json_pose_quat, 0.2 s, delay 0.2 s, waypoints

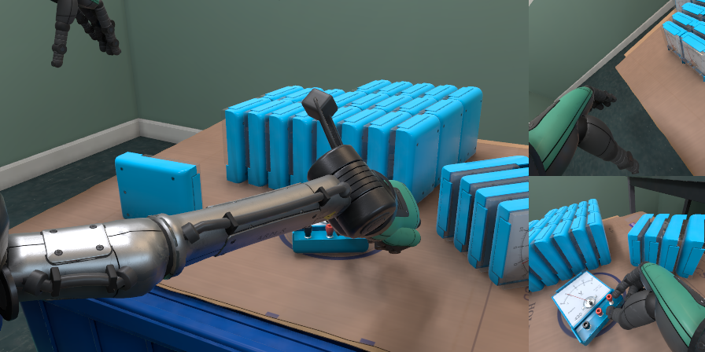R 554 -524 663, 37 60 -71, 85 -53 -1, 6, tips 15 32 124, 16 63 125, 6 43 74, -10 40 65, -22 40 58. L 596 -17 830, 0 0 -100, -100 0 0, 96, tips 15 12 123, 21 -106 124, 4 -106 125, -13 -107 122, -28 -104 102. Camera -17 -780 992, 76 52 -39, 55 -83 -3
{"right": {"position": [0.554, -0.524, 0.663], "rotation": [0.189, -0.809, -0.445, -0.333], "gripper": 0.006, "thumb": [0.015, 0.032, 0.124], "index": [0.016, 0.063, 0.125], "middle": [0.006, 0.043, 0.074], "ring": [-0.010, 0.040, 0.065], "little": [-0.022, 0.040, 0.058]}, "left": {"position": [0.596, -0.017, 0.830], "rotation": [0.002, 0.707, -0.707, -0.001], "gripper": 0.096, "thumb": [0.015, 0.012, 0.123], "index": [0.021, -0.106, 0.124], "middle": [0.004, -0.106, 0.125], "ring": [-0.013, -0.107, 0.122], "little": [-0.028, -0.104, 0.102]}}

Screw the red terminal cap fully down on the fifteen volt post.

{"right": {"position": [0.541, -0.517, 0.698], "rotation": [0.221, -0.838, -0.460, -0.193], "thumb": [0.015, 0.032, 0.125], "index": [0.015, 0.063, 0.126], "ring": [-0.010, 0.040, 0.066], "little": [-0.021, 0.039, 0.059]}, "left": {"position": [0.596, -0.018, 0.830], "rotation": [0.000, 0.707, -0.707, 0.000]}}
